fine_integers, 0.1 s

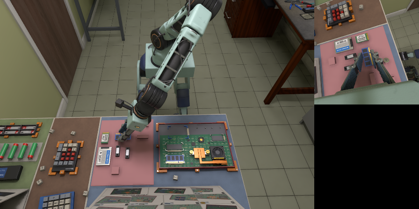R 500 -193 884, 0 -50 -87, -100 1 -1, 29. Base. Camera 922 -45 1648, -60 0 -80, 2 100 -2
49960,-19335,88424,19180,-19458,5200,2895,0,0,0

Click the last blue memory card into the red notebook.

49960,-19335,88724,19185,-19462,5206,1971,-8,-6,0
